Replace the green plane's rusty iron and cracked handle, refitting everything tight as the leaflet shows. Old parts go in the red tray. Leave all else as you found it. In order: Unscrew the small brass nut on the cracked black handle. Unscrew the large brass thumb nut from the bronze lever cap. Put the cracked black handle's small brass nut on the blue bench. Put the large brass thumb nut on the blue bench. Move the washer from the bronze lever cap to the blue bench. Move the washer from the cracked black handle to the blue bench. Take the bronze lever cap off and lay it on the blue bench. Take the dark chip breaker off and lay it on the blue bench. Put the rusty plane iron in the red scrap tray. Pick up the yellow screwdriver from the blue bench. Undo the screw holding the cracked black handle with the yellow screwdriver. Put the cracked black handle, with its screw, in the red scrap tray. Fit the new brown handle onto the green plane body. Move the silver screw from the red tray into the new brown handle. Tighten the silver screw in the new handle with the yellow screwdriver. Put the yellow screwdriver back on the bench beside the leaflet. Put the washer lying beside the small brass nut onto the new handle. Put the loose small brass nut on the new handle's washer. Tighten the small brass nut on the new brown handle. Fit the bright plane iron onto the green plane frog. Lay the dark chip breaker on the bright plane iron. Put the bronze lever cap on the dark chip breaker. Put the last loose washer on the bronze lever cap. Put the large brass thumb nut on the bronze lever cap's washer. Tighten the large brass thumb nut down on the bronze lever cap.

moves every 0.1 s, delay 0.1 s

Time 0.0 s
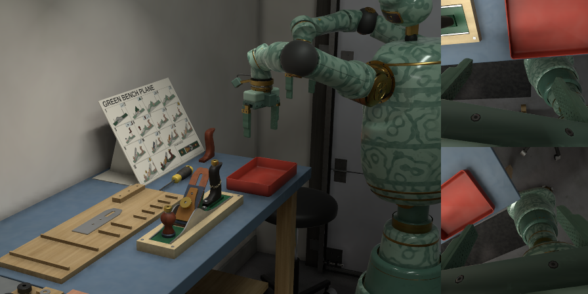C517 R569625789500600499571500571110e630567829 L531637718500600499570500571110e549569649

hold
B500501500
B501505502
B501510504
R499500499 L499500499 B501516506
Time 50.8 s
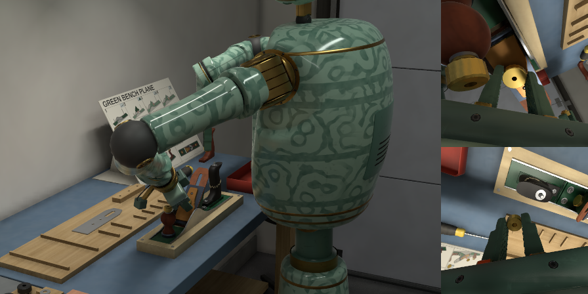C517 R491644701500600500499500400020e540579757 L478666651533571563453455576030e468593548

R495506514500553500500 L502504498481460467500
R497510511500553500500 L502504498481460467500e486495524
R500514507500553500500 L502504498482462468500e485494526
R502518504500553500500 L502504499482464470500
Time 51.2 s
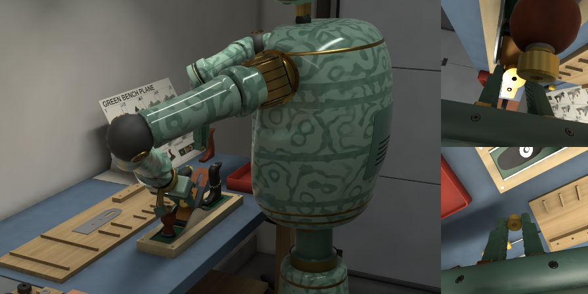C517 R487647709500600500428500430020e543576758 L478666651533570563408509537030e466589550

R503520502500552500500 L503504499484470474510e485494528
R503521501499552500500 L502504499496498501507e492506519
R502522501499552500500 L501505498509527529500e500520508
R503522500499552500500 L502506497515541541500e505530503
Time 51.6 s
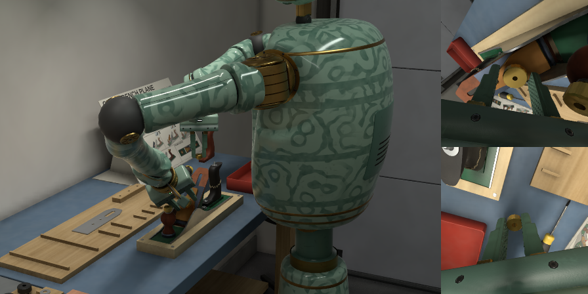C517 R485655713500600500400500502020e543577758 L478666652533570564412547495038e462583554

R504521499500552499500 L502505497517544543500e503526506
R503521500499553499500 L501505497518544543500
R504524499499550499500 L501505498518543543500
R505531497499538500500 L502505498517542542500
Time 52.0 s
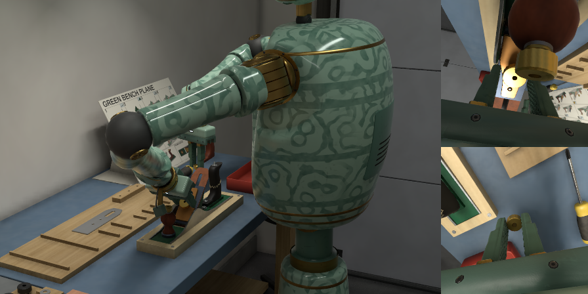C517 R483664716500600500431500573020e542580758 L478666651533570563415493552037e466590550

R506537494500524500500 L502504498514537537462
R507535493500511500500 L502504498503510512500
R507529492 L502504498490480485500
R507521491499498500500 L502504498483464470500
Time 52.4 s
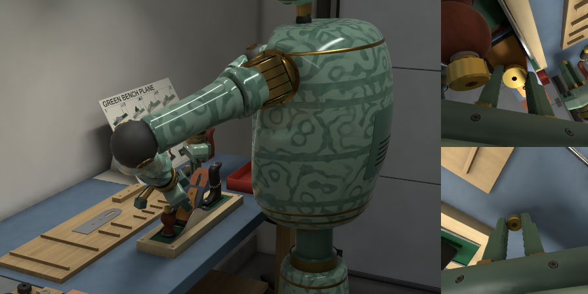C517 R483678718500600500468500595020e540587755 L478666651533570563452455575031e468593548

R507513491 L502504498481461467500e486496524
R508505491 L502505498481461467500e485495526
L502504499481461467500e485495526
L502504499481462468500e486496525
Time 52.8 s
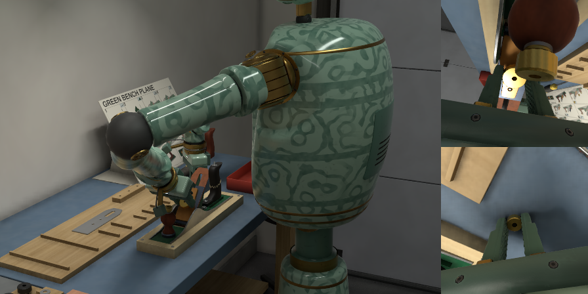C517 R482685718500600500469500595020e540591754 L478666651533570563408508539031e465589550

L503504499483467472510e486494526
L503504499495494498507e493507518
L502504499509524526500e500519509
L502505497516540540500e504527504
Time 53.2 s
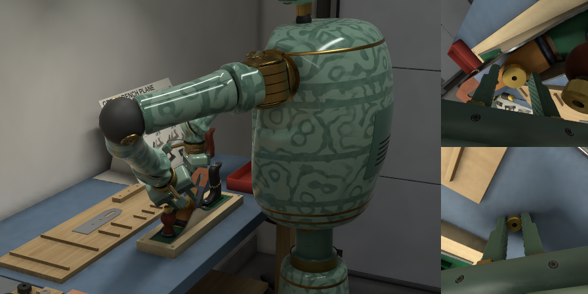C517 R482685718500600500469500595020e540591754 L478666652533570563411546496038e462583554

L501505497517542543500
L502505497517542542500
L502504498517542542500
L502504498517542542500
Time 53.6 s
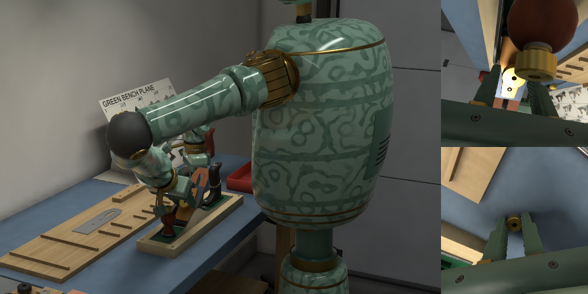C517 R482685718500600501469499595020e540591754 L478666651533570563415493552038e466590549

L502504499514537537462
L502505499502510512500
L502505499490481485500
L502505499484465471500
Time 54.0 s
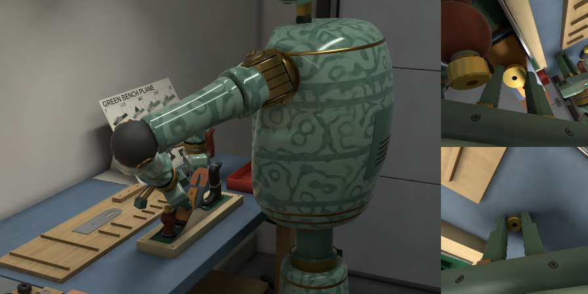C517 R482685719500600501469499595020e540591754 L478666651532571563453454575029e468593548

L502505499482463468500e486498524
L502505499482462468500e485496525
L502505499482463469500e485494525
L502504498481463469500
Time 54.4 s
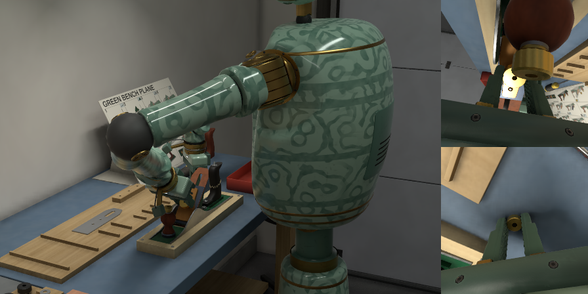C517 R482685719500600501469499595020e540591754 L478666651533570563409505542029e466589550

L502502497482466471500e487494524
L502502497488478482500e489496521
L503503498495492496500
hold
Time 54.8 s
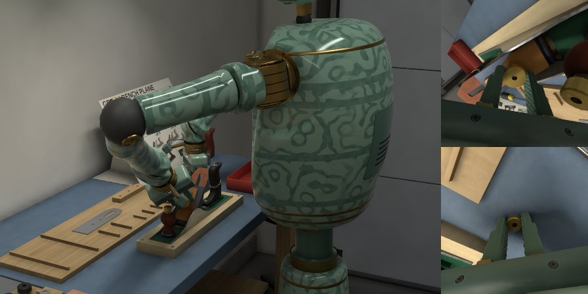C517 R482685719500600501469499595020e540591754 L478666651534570563414550491029e462582554

hold
hold
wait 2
L503504500
hold
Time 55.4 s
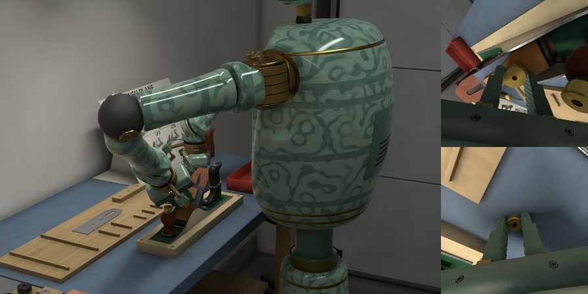C517 R482685719500600501469499595020e540591754 L478666651533570563414550489029e462581555

hold
hold
R508499489
hold
hold
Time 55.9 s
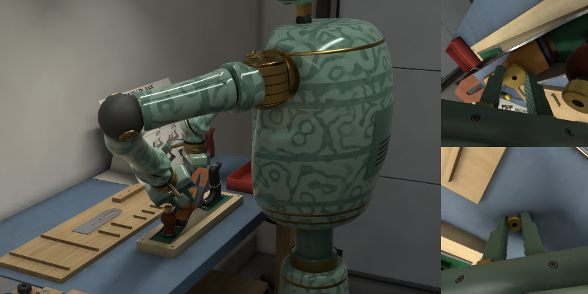C517 R482685719500600501469499595020e540591754 L478666651533570563414550489029e462581555

hold
R509498489
hold
hold
hold
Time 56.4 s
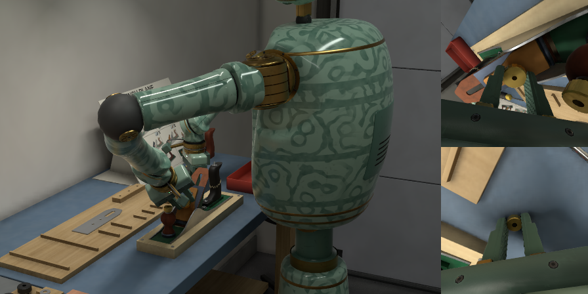C517 R482685719500600500469500595020e540591754 L478666651533570563414550489029e462581555

hold
R508499487499497499511 L500498493
L497492487499502505500
L495488482499508511500
R510497487 L494487480500516518500
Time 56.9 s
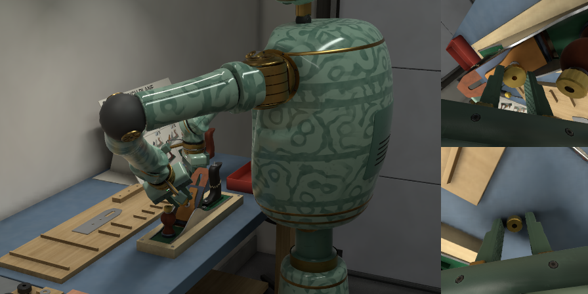C517 R482685719500600500470500595031e540591754 L476663648533570563414550489029e463580551

R511491487 L491486479500526528500
R511483487 L489485478500535534500
R511471487499497500500 L488484476500540535500
R511461485499500499493 L487486475499542534500
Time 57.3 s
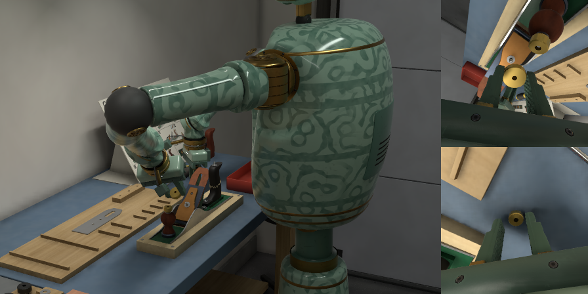C517 R482680719500600500470500595031e540589755 L471655641528579554405517525029e467576544

R513453481499507499500 L483495473495540530500
R516447477499515499500 L478506470491535526500
R519445474500520499500 L472520467486529521500
R521446470500522498500 L467531463482525518500e475499539
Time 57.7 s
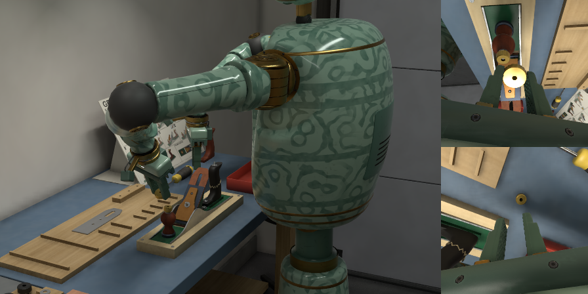C517 R484661715499600500488500599024e542578758 L462653631518592536430486570029e470573540

R523457463499523498500 L464538462479522515500
R526468457499524498500 L462541462479520514500
R528483452500524499500 L472545470483515510500e477521543
R527494451500522499500 L483547480489510507500e481531541
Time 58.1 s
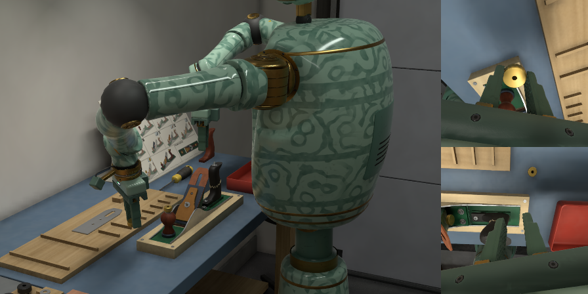C517 R490644703499600500525500597024e539563755 L445668617505600507456496590029e465573547

R523500460500516499500 L494543488494506504500
R516501473500511499500 L500534494
R509501485500506500500 L503523498
L505515499
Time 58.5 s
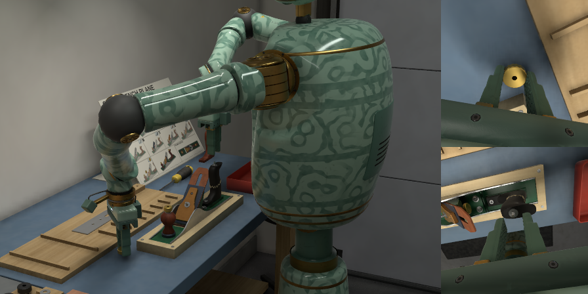C517 R497643689500600501544499590024e531557747 L441684613500600500461500592029e463581553

hold
hold
hold
hold
